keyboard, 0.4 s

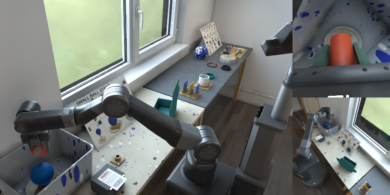R -458 794 810, -1 100 6, 98 0 18, 52. Base. Camera 976, 1 52 85, 100 -2 0

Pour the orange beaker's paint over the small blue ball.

> a2 f5 w1 i5 j1 x4
